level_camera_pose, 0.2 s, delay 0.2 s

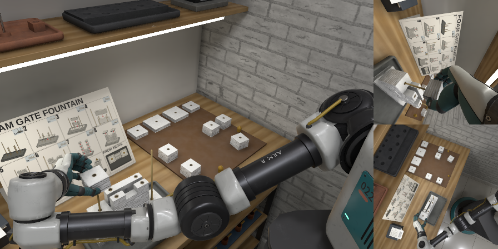R -209 552 532, 58 64 50, -67 3 74, 49, tips 16 16 124, 21 79 125, 4 79 125, -12 79 122, -28 76 109. Base. Camera 1575, 3 56 83, 100 -6 0
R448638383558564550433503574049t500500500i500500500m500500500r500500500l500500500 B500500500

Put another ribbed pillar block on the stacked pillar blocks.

R448652383558564550433503574034t500521496i499488498m501493499r500498499
